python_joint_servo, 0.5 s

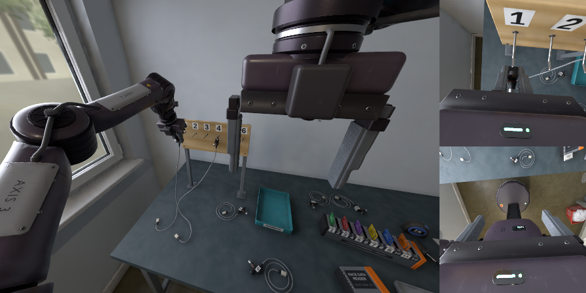R joints 170 10 -136 89 84 104 -53, 307 -16 586, -1 0 -100, 0 -100 0, 110. L joints 121 30 -124 45 -72 26 -74, 712 369 387, 41 0 -91, -1 -100 0, 17. Torso joints 760. Base. Camera 144 24 698, 85 21 -48, 25 -97 0
right.servo_j([2.972, 0.181, -2.370, 1.550, 1.462, 1.821, -0.926])
right.gripper.move(0.110)
left.servo_j([2.117, 0.525, -2.168, 0.780, -1.254, 0.453, -1.283])
left.gripper.move(0.017)
torso.move(0.760)
base.move(0.000, 0.000, 0.000)

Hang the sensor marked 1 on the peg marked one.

left.servo_j([2.095, 0.492, -2.183, 0.719, -1.246, 0.480, -1.300])
left.gripper.move(0.000)
